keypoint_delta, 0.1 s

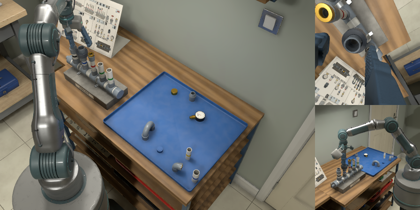R -386 959 1145, 0 100 0, -100 0 5, 66. Base. Camera 1209, 1 78 63, 100 -1 0

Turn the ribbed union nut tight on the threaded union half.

R503500485491500542509500457 B500500500
